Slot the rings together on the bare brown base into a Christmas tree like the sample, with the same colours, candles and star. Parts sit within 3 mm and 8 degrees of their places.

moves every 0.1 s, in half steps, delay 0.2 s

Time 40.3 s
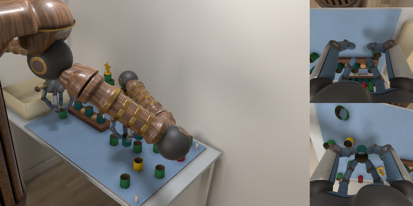C530 R481710535500600499474501597041t500470678i531500678m501530678r470499678e525646441 L385717595501600501400501491055t500537678i538500679m500462679r463500679e285634620

R441482590502506500500e503478628 L488516490
R441484590502504500500e499472624
R443484590502504500500e481488616
R441488588502506500500e467498608
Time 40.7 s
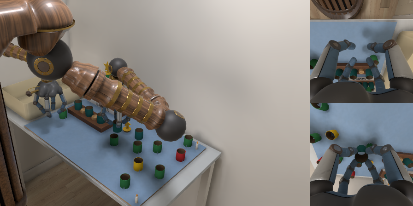C530 R467705558501600499479501598041t500470678i531500678m500530678r470500677e524646476 L378721590500600500400500491055t500537678i538500679m500462679r463500679e279634616

R441490588502506500500e461498604 L498498496
R441494590502504500500e457496600
R443496590504504502500e453494594
R443502590504506500500e449492590
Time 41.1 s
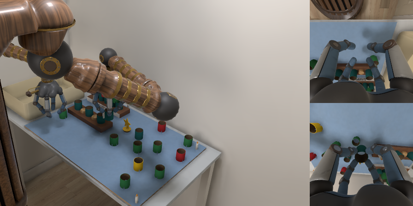C530 R454703578500600499483501598041t500470678i531500678m500530678r470500677e516645501 L378721590500600500400500491055t500537678i538500679m500462679r463500679e279634616

R445510590504506500500i495498498r504502499e445492586
R445518588504506500500e441494580
R447530584504506500500e437498572
R455552572504506500500e440506556
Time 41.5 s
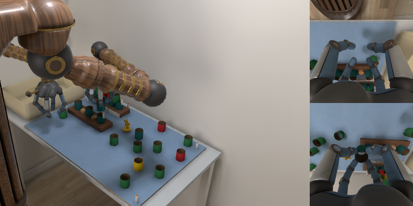C530 R441704599500600499487501599041t500470678i531500678m500530678r470500678e503643520 L378721590500600500400500491055t500537678i538500679m500462679r463500679e279634616

R468570556
R484572532504502500500
R496566512
R502548500
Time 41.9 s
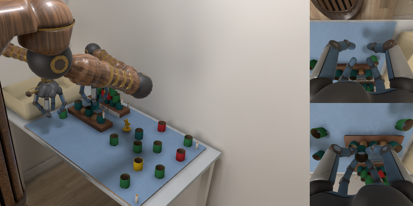C530 R431714613500600499490501600041t500470678i531500678m500530678r470500678e493644529 L378721590500600500400500491055t500537678i538500679m500462679r463500679e279634616

R504528498
R504514498
R502504498 L500500498
Ri495499498m498495498
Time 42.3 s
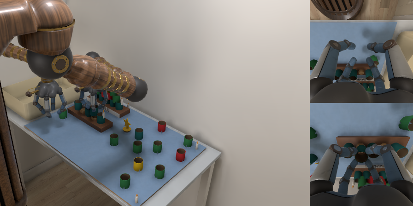C530 R431726615500600500491500600041t500470678i531500678m500530678r470500678e489649529 L378721590500600500400500491055t500537678i538500679m500462679r463500679e279634616

hold
hold
hold
R502498496
R504498496 L502498496
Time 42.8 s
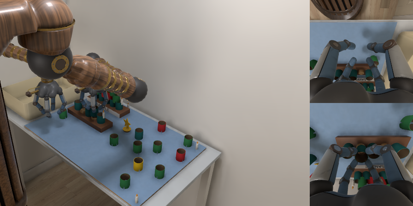C530 R431726615500600500491500600041t500470678i531500677m500530678r470500678e489649529 L378721590500600500400500491055t500537678i538500679m500462679r463500679e279635616

R504498496
L502498496
hold
hold
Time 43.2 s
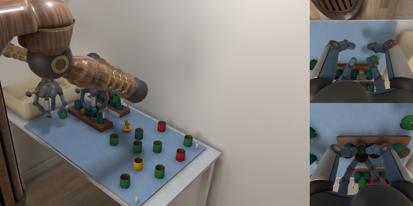C530 R431726615500600500491500600041t500470678i531500677m500530678r470500678e490649528 L378721589500600500400500491055t500537678i538500679m500462679r463500679e280635616

hold
R502500498498500498500
R502506498
R500512498e496498506
R500516498
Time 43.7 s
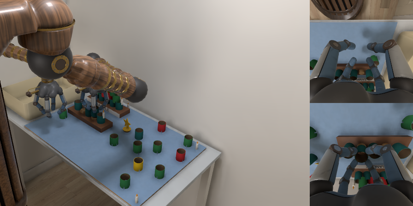C530 R432727615501600499491501600041t500470678i531500677m500530678r470500678e489649529 L378721589500600500400500491055t500537678i538500679m500462679r463500679e280635616

R500516498t500503499i497499499m498496499r503501499
R500516496t500501500i499500500m499499500r501500500
R500516496t500499500i501500500m500501500r499500500
R500510498t500499500i501500500r499500500
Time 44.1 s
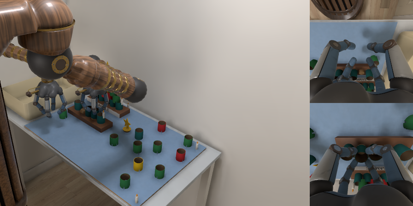C530 R431731615501600499491501600042t500469678i531500678m500531678r470500678e489650529 L378721589500600500400500491055t500537678i538500679m500462679r463500679e280635616

R500506498t500498500i502500500m500502500r498500500
Rt500498500i503500500m500503500r497500500 L500492498
R500498496t500497500i503500500m500503500 L502486496
R500484496 L510480496
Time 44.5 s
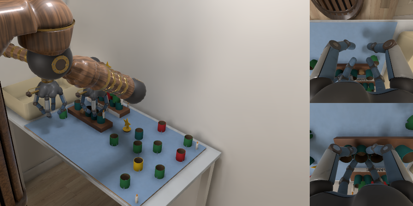C530 R432732615501600499491501600046t500467679i534500678m500533678r467500678e488651529 L378720590500600500400500491055t500537678i538500679m500462679r463500679e280635617

R502466496t500498500m500503500r497500500 L520476496
R508440494t500498500i501500501e518474506 L538478496
R520420490500498500500i501500501 L552484494
R544418478500494500500 L562488494
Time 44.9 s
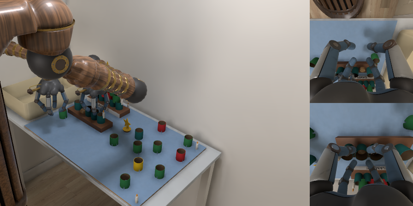C530 R432725614501600499491501600052t500464679i536500678m500536678r464500678e491648529 L383716589500600500400500491055t500537678i538500679m500462679r463500679e285635619

R566430464500492502500t500499500i501500500m500501500r498500500 L566492496
R582450453498490502500e564480450 L568494494
R588468445498488500500e564484442 L568498494
R590482439498488500500e560492432 L568500492
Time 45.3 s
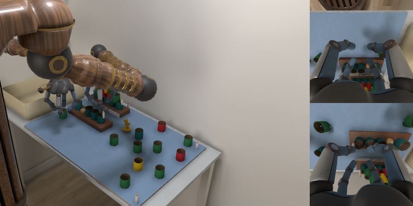C530 R445710608500600500485500599055t500462679i537500679m500537678r463500678e503643521 L397714589500600500400500491055t500537678i538500679m500462679r463500679e300640624

R586492435498490500500e557496424 L566500494
R583498429498490500500e551498420 L566500496
R579504425498488500500e547500414 L568502494
R575508421500488500500e543500410 L568502494
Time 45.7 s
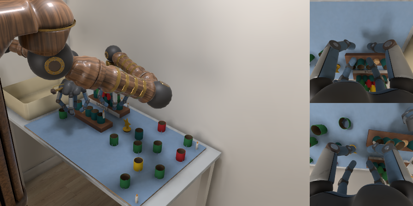C530 R462708596500600500478500598055t500462679i537500679m500537678r462500678e513642508 L410715588499600500400499491055t500537678i538500679m500462679r463500679e312644626

R571510416500490500500e539500408 L566504494
R565512410498490500500e533500406 L566504494
R559514408498490500500e527498404 L566504494
R553516406498490500500e523496402 L566504496
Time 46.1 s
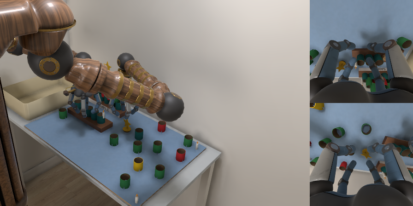C530 R480711576500600501468500595055t500462679i537500679m500537678r462500678e525643481 L427716587499600500400499491055t500537678i538500679m500462679r463500679e332647627

R547520404498488500500e517496400 L566504496
R541522402498488500500e511494400 L566506496
R535522402498490500500e507492398 L564506496
R529522402498490500500e503490400 L564506496
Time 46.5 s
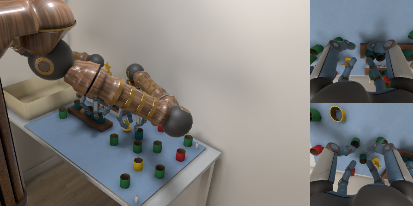C530 R491715555500600501460500592055t500462679i537500679m500537678r462500678e529642457 L443717587499600500400499491055t500537678i538500679m500462679r463500679e347647626

R523524406500490500500e497488406 L564506496
R517524418498490500500 L564506496
R510524436498492500500 L564508496
R504522462 L564510498e562492486
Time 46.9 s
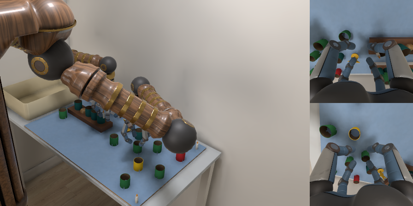C530 R496720536500600501454499589055t500462679i537500679m500537678r462500678e528640440 L456718586499600500400499491055t500537678i538500679m500462679r463500679e357647625

R500516484 L564510498e562490486
R498508496 L564510498e560492482
L562510498
L562510496
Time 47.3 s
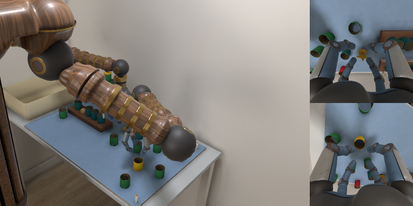C530 R497725529500600500451500587055t500462679i537500679m500537678r462500678e527639430 L473721586499600500400499491055t500537678i538500679m500462679r463500679e375645620

L562514496
L558516496
L554516498
L544520498
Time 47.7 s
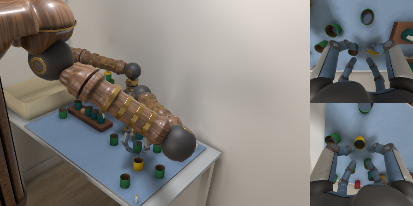C530 R497725529500600500452500587055t500462679i537500679m500537678r462500678e527639430 L485724585499600500400499491055t500537678i538500679m500462679r463500679e385645616

L534522500e534494478
L520522500
L510518500
L502514498
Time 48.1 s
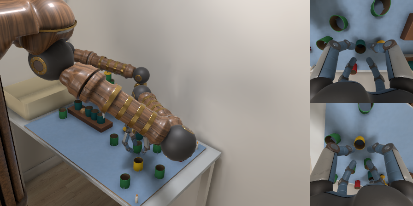C530 R497725529500600500452500587055t500462679i537500679m500537678r462500678e527639430 L495730585499600500400499491055t500537678i538500679m500462679r463500679e395644610

L498508500
hold
L498500500
hold
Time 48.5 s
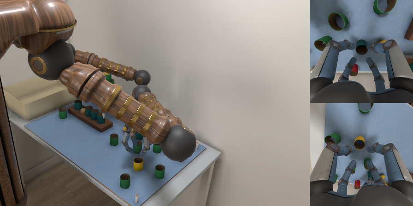C530 R497725529500600500452500587055t500462679i537500679m500537678r462500678e527639430 L496732585500600500400500491055t500537678i538500679m500462679r463500679e396645609

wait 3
L496498500
R494498502 L494498500
L494498500
hold
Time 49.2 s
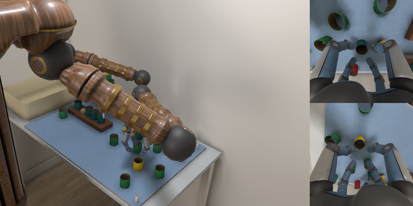C530 R497725529500600500452500587055t500462679i537500679m500537678r462500678e527639431 L496732585500600500400500491055t500537678i538500679m500462679r463500679e395645609

hold
L496510500
L496522500
L496526500
